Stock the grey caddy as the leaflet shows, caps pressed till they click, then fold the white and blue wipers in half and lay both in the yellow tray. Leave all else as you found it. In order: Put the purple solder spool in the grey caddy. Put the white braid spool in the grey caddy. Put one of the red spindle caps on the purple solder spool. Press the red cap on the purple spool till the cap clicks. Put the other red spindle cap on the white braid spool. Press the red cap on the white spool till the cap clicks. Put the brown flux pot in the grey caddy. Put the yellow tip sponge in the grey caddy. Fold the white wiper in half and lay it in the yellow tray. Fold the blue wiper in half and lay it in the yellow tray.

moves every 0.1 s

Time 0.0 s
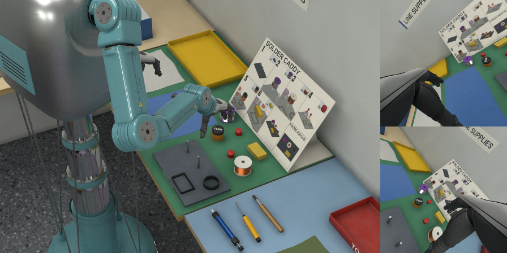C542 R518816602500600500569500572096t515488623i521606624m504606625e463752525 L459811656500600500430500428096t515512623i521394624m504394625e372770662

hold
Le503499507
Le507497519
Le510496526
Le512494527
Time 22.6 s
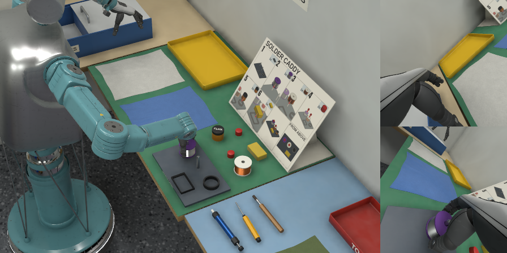C542 R494857620500600500522500598064t515507624i521586626m504586626e441784553 L433829766500600500412500453096t515512623i521394624m504394625e353793798

R500481500
R505471498500501500500t500497500i500504500m500503500
R514465494500504500500
R527471489500508500500
R538486485500512500500
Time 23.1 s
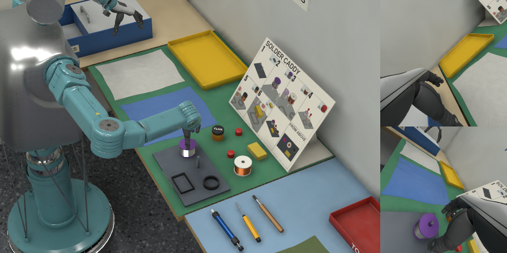C542 R500843618500600500527500596071t515504624i521590626m504590626e440782553 L433829766500600500412500453096t515512623i521394624m504394625e353793798

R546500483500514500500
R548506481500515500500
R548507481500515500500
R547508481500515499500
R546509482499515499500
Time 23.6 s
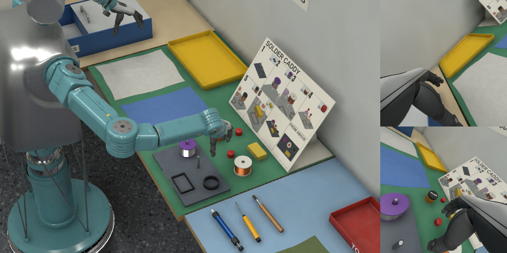C542 R525845608499600501552500586071t515504624i521590626m504590626e450789560 L433829766500600500412500453096t515512623i521394624m504394625e353793798

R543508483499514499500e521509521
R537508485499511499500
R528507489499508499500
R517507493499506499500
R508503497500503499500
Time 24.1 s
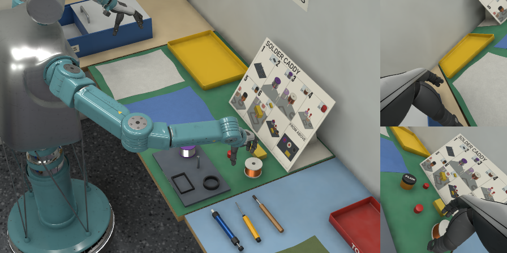C542 R542849601499600500567500574071t515504624i521590626m504590626e458793570 L433829766500600500412500453096t515512623i521394624m504394625e353792798

hold
R500500500
hold
R505499499
R513498497
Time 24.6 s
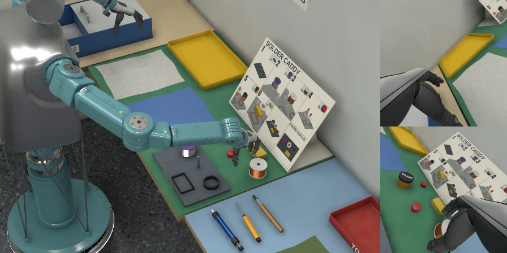C542 R543849601500600500567500574071t515504624i521590626m504590626e459793571 L433829766500600500412500453096t515512623i521394624m504394625e353792798

R520498496
R524499495
R524500495
R516501497
R506501500e514492534
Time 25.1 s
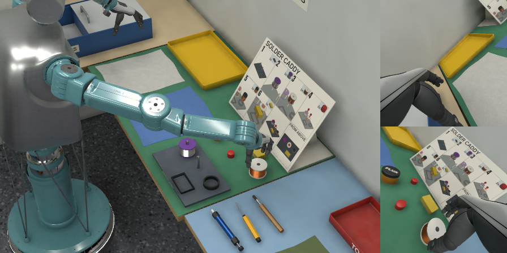C542 R554849599500600501567500574071t515504624i521590626m504590626e471793592 L433829766500600500412500453096t515512623i521394624m504394625e353792798

hold
hold
hold
hold
hold
R501500499500504500500e492506479
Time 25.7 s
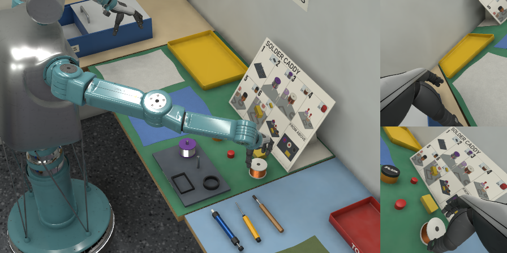C542 R554849599500600500568500574071t515504624i521590626m504590626e472792595 L433829766500600500412500453096t515512623i521394624m504394625e352792798

R502501499500509500500e486508466
R501501499500513500500
R501501501500516500500
R501501500500517500500
R502502500500517500500
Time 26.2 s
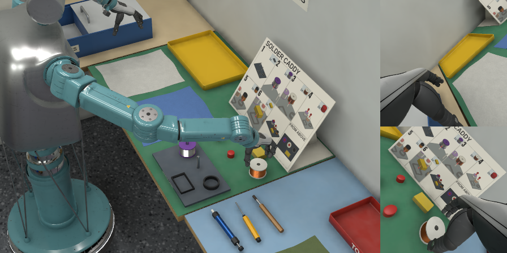C542 R555849598500600499585501553071t515504624i521590626m504590626e466794580 L433829766500600500412500453096t515512623i521394624m504394625e353793798

R502502500500517499500
R502503500500516499500
R501510499501512500500
R501519500501507500500
R501523500500503500500
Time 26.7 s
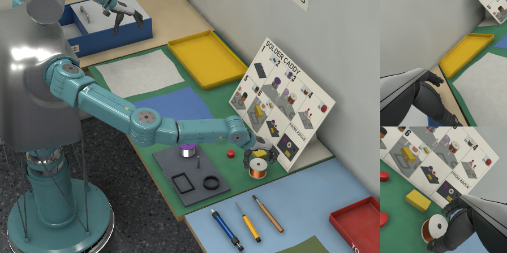C542 R556855598500600500594500534071t515504624i521590626m504590626e464795577 L433829766500600500412500453096t515512623i521394624m504394625e353793798

R500522500
R500513500
R500505500
hold
Rt500503500m500497500
Rt500505500i500498500m500495500
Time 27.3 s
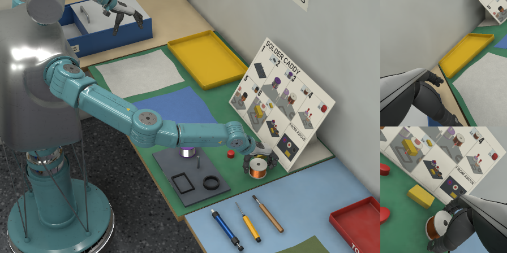C542 R556860598500600500594500534071t515504624i521590626m504589626e464797579 L433829766500600500412500453096t515512623i521394624m504394625e353793798

hold
Rt500504500i500498500m500495500
Rt500504500i500497500m500495500
Rt500504500m500494500
Rt500504500i500497500m500494500
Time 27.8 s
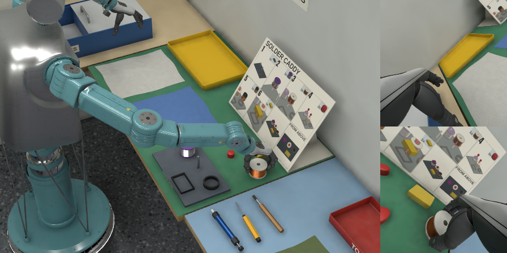C542 R556860598500600500594500534059t515510624i521587626m504582626e464797579 L433829766500600500412500453096t515512623i521394624m504394625e353793798

Rt500504500i500497500m500494500
Rt500499500m500500499
Ri500497499
Ri500496500
Ri500495500
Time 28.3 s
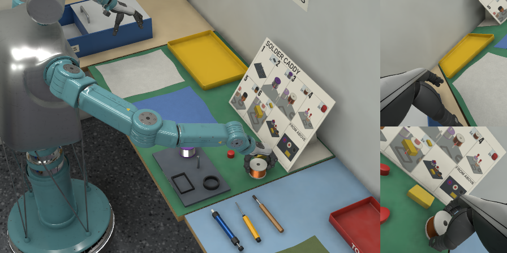C542 R556860598500600500594500534056t515510625i521582625m504581625e464797579 L433829766500600500412500453096t515512623i521394624m504394625e353793798

Ri500495500
Ri500500499
Rt500508500i500496500m500498500
Rt501517498i500492499m500495499
Rt501521497i499487499m500494499
Rm501494499
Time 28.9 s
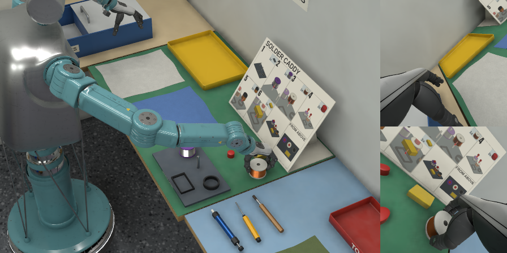C542 R556860598500600500594500534051t515513624i521579625m504580625e464797579 L433829766500600500412500453096t515512623i521394624m504394625e353793798

Rt501520497i499485498m501491499
hold
hold
R499488500
R495477501
R483473501500498500500
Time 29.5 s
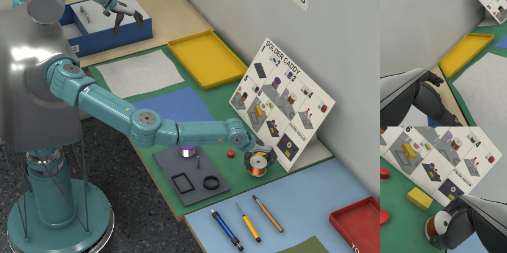C542 R555855598500600500594500534051t515513624i521579626m504579625e463795576 L433829766500600500412500453096t515512623i521394624m504394625e353793798

R468477502500497500500
R458480502500497500500
R453483503500496501500
R451484503501496501500
R451484503501496501500
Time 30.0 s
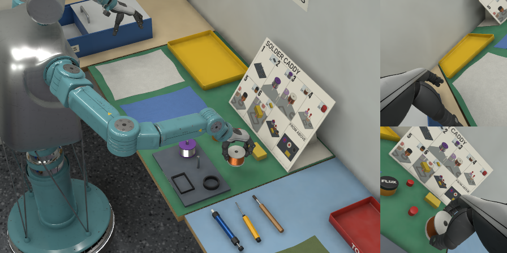C542 R536846599500600499592500539051t515513624i521579626m504579625e448786558 L433829766500600500412500453096t515512623i521394624m504394625e353793798

R452483503500496501500
R452484504500496501500
R455487504501497501500
R459492503501497501500e470488486
R470500502500497500500e479495491
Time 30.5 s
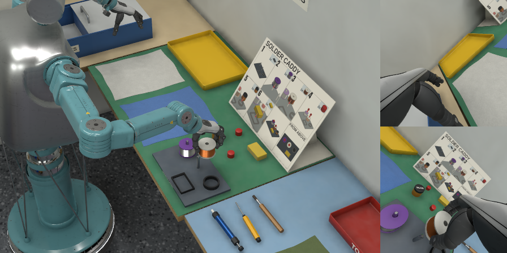C542 R509838601500600500589500545051t515513624i521579626m504579625e430778548 L433829766500600500412500453096t515512623i521394624m504394625e353793798

R481507501e487498495
R491507500e496498499
R497504500
hold
R500500500500500501500
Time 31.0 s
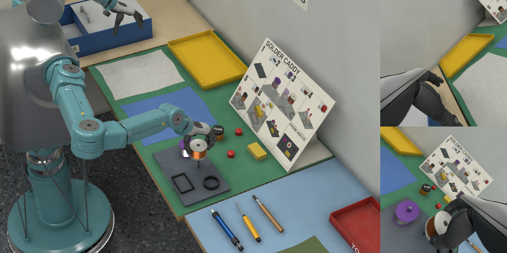C542 R504840601500600499589500546051t515513624i521579626m504579625e427777546 L433829766500600500412500453096t515512623i521394624m504394625e353792798

hold
hold
R500504500
R500510500
R500514499
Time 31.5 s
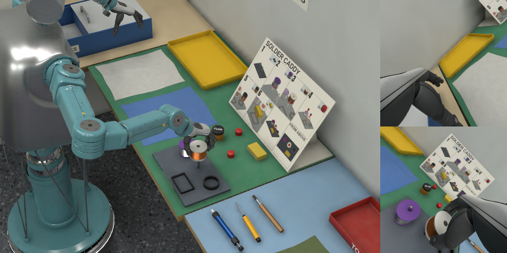C542 R504841601500600499589501546051t515513624i521579626m504579625e428777547 L433829766500600500412500453096t515512623i521394624m504394625e353792798

R500516499
R500520500
R500525500
R500525500
R500522500
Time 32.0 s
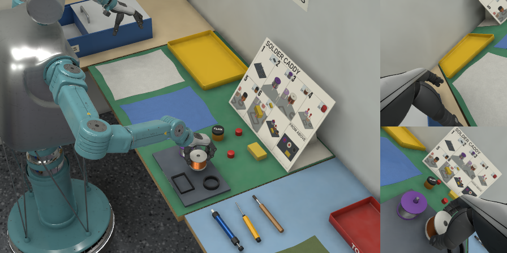C542 R505853601500600499589501546051t515513624i521579626m504579625e431779548 L433829766500600500412500453096t515512623i521394624m504394625e353792798

R500513500
R500504500
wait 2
Rt500511499i500493499m500496499
Rt500501500i500500501m500499500
Rt500499500i500501500m500501500
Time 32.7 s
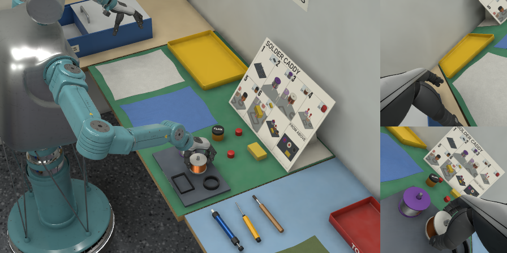C542 R504857601500600499589500546052t515512624i521579626m504579625e432779548 L433829766500600500412500453096t515512623i521394624m504394625e353792798

Rt500499500i500502500m500502500
Rt500499500i500502500m500503500
Rt500498500i500503500m500503500
Rt500495500i500506500m500506500
Rt500496500
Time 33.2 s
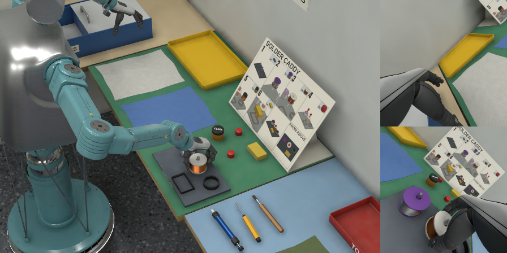C542 R504857601500600499589501546060t515508625i521584626m504583626e432779548 L433829766500600500412500453096t515512623i521394624m504394625e353792798

Rt500499500i500503500m500503500
hold
R500494500t500498500i500503500m500503500
R500482501
R503471505t500506500i500496500m500494500
